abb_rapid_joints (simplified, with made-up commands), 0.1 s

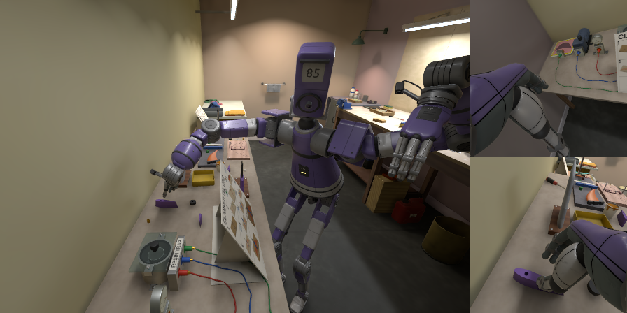R joints 119 40 -122 64 -105 97 -5, 556 -447 91, 26 -33 -91, -78 -63 0, 31, tips 15 24 124, 24 70 126, 7 70 126, -10 40 66. L joints 57 113 13 109 113 -88 22, 349 379 474, 0 0 -100, -100 0 0, 96, tips 15 12 123, 21 -106 124, 4 -106 125, -13 -107 122. Torso joints 433. Base. Camera 940 421 698, -64 -64 -42, -71 70 1
T_ROB_R: MoveAbsJ [119.1,39.7,-121.5,64.4,-104.6,96.8,-5.2], v10, fine, tool0;
T_ROB_R: g_MoveTo 31.0;
T_ROB_R: Set_thumb [15.4,23.8,124.3];
T_ROB_R: Set_index [23.9,69.8,125.6];
T_ROB_R: Set_middle [6.7,69.9,125.5];
T_ROB_R: Set_ring [-10.0,40.3,65.6];
T_ROB_L: MoveAbsJ [56.6,113.2,12.6,108.6,113.5,-87.8,22.0], v10, fine, tool0;
T_ROB_L: g_MoveTo 96.0;
T_ROB_L: Set_thumb [15.0,12.0,123.1];
T_ROB_L: Set_index [21.1,-105.7,124.2];
T_ROB_L: Set_middle [4.0,-106.2,125.3];
T_ROB_L: Set_ring [-12.6,-106.9,121.5];
Set_torso [432.6];
Set_base [0.0,0.0,0.0];

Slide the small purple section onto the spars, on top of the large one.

T_ROB_R: MoveAbsJ [117.6,39.0,-121.4,62.1,-104.4,95.9,-5.2], v100, fine, tool0;
T_ROB_R: g_MoveTo 31.5;
T_ROB_R: Set_thumb [15.3,23.9,124.3];
T_ROB_R: Set_index [23.9,70.5,125.4];
T_ROB_R: Set_middle [6.6,69.9,125.5];
T_ROB_R: Set_ring [-10.5,40.8,65.4];
Set_base [-0.1,-0.2,0.0];
